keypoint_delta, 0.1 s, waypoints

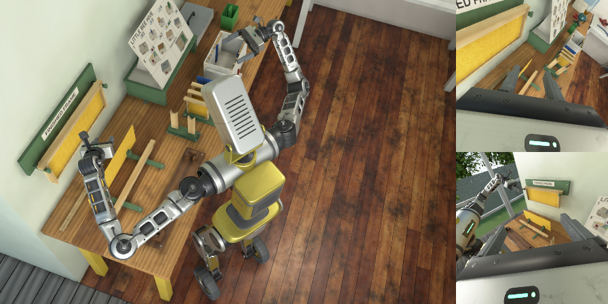R 92 1248 1267, -85 22 -48, -50 -3 87, 110. L -388 1360 883, 0 54 84, 98 -14 10, 48. Base. Camera 1781, 5 85 53, 100 -6 0

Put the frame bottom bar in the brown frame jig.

R500501500 L447580486501517489499508494 B500500500
